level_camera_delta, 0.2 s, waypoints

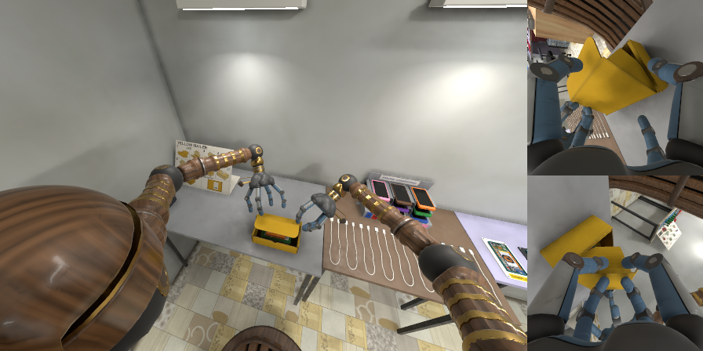R 182 726 460, -73 55 -41, -61 -79 1, 40, tips 0 -30 179, 30 0 179, 0 30 179, -30 0 179. L 14 713 546, 21 74 -65, -93 35 10, 153, tips 0 87 179, 86 0 179, 0 -86 179, -86 0 179. Base. Head 25 42. Camera 1700, 0 67 74, 100 0 0

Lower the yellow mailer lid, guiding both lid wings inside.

R500500500500500500500t500500500i500500499m500500500r500500500 L512504504501492516507t500503500i504500500m500496500r496500500
